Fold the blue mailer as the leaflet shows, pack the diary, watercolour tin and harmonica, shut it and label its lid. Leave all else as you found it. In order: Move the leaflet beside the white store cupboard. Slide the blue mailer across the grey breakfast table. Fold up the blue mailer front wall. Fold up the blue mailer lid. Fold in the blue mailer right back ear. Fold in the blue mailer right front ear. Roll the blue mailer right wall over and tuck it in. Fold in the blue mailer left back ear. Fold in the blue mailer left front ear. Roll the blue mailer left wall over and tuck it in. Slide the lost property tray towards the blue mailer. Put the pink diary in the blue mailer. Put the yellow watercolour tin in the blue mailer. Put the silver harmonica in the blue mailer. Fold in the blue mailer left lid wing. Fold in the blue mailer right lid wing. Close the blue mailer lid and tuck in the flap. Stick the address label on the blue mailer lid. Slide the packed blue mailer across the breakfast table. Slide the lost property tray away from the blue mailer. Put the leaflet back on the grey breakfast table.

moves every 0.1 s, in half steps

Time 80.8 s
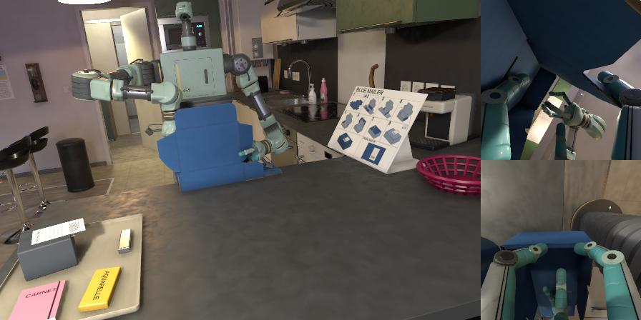C517 R430584551500600500525500597049t500468646i528516647m472517647e362510545 L480589551423504436556455430120t500571647i555468649m440465647e527592659

R509518494
R502516500
R500514500
R500516500m499500500
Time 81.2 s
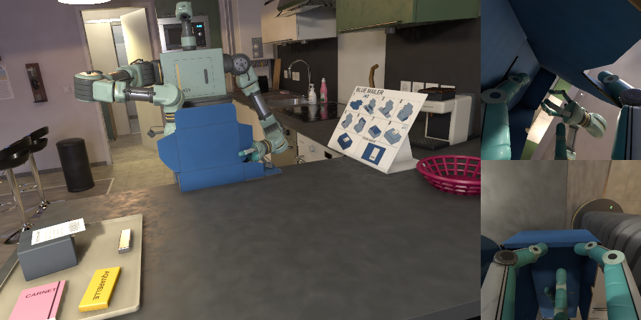C517 R432586550500600500525500597049t500468646i529516646m472517647e364512545 L480589551423504436556455431120t500571647i556469649m440465647e527592659

R500516500
hold
Ri499499501
Rt500499501i500500501m501499500
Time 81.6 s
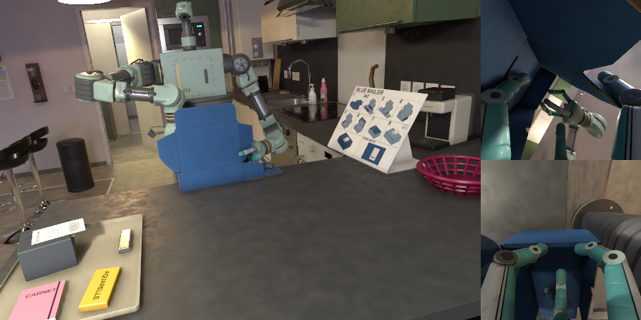C517 R432586550499600500525500597049t500468646i529517646m472517647e364512545 L480589552423504436556454431120t500571647i556469649m440465647e527592659

Rt500503500i496498500m505497499 Li540478478
Rt500506499i492495498m509494497
Rt500507498i490494497m509494496 Lt500498500i528485487m501501499
R498500502t500505499i493496499m504498499 L505516503507502496500i503499497m509505500
